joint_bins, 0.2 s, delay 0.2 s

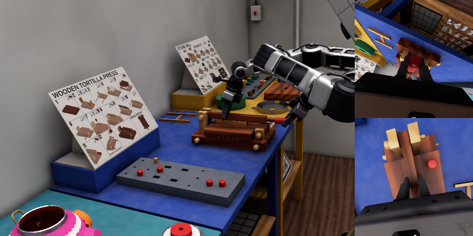R joints 94 7 -105 51 92 -64 30, 640 -45 116, 33 9 -94, 26 -96 0, 22. L joints 107 -14 -115 104 61 -78 -33, 391 -111 107, 67 -3 -74, -25 93 -26, 26. Torso joints 419. Base. Camera -281 1175 643, 67 -67 -33, -73 -68 -9

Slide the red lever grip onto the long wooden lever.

128 128 128 128 128 128 128 0 128 130 127 127 127 130 126 1 128 128 128 128
